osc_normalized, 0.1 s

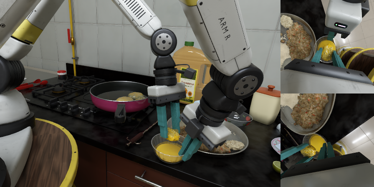R 577 -104 907, -9 32 -94, 24 -91 -33, 5. L 561 -37 943, 7 -25 -97, -97 -25 0, 38. Camera 306 -454 1229, 32 89 -33, 94 -33 5

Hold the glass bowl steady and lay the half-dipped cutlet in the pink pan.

[0.000, 0.000, 0.000, 0.000, 0.000, 0.000, 0.88, 0.000, 0.000, 0.000, 0.000, 0.000, 0.000, 0.32]
